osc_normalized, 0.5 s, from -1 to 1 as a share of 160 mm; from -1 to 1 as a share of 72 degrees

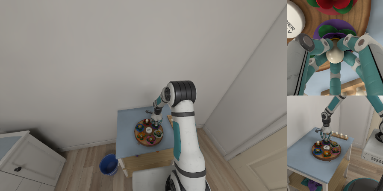R 569 -15 71, 0 0 -100, 12 -99 0, 23, tips 0 -19 146, 18 -6 146, 12 16 146, -11 16 147, -19 -6 146. Base. Camera 29 176 873, 77 -10 -63, -13 -99 0

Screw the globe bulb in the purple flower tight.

[0.004, -0.003, -0.002, 0.005, 0.002, -0.772, 0.90, 0.000, 0.000, 0.000, 0.000, 0.000, 0.000, 0.000, 0.000, 0.000, 0.001, -0.009, -0.007, 0.002, -0.007, 0.003, 0.000, 0.000, 0.000]
